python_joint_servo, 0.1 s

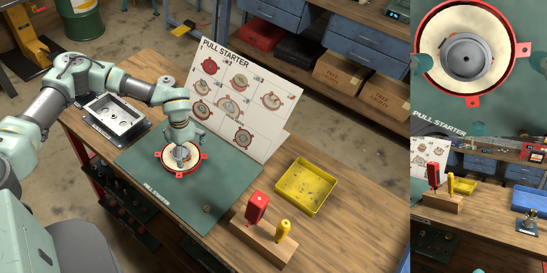R joints -23 36 67 126 -89 88 -131, 314 -410 312, 79 60 -12, 52 -76 -38, 142, tips 0 -82 147, 71 41 147, -71 41 147. L joints 82 57 -94 100 -129 94 13, 501 344 96, 8 3 -100, 99 -8 8, 105, tips 0 63 147, 51 -29 147, -51 -30 147. Torso joints 451. Base. Camera 251 -227 950, 31 54 -78, 88 -47 3
right.servo_j([-0.398, 0.626, 1.167, 2.204, -1.556, 1.541, -2.294])
right.gripper.move(0.142)
right.move_thumb(0.000, -0.082, 0.147)
right.move_index(0.071, 0.041, 0.147)
right.move_middle(-0.071, 0.041, 0.147)
left.servo_j([1.429, 0.994, -1.635, 1.752, -2.248, 1.633, 0.221])
left.gripper.move(0.105)
left.move_thumb(0.000, 0.063, 0.147)
left.move_index(0.051, -0.029, 0.147)
left.move_middle(-0.051, -0.030, 0.147)
torso.move(0.451)
base.move(0.000, 0.000, 0.000)

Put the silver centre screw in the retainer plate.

left.servo_j([1.413, 0.994, -1.616, 1.835, -2.309, 1.618, 0.354])
left.gripper.move(0.087)
left.move_thumb(0.000, 0.056, 0.147)
left.move_index(0.041, -0.023, 0.147)
left.move_middle(-0.042, -0.024, 0.147)
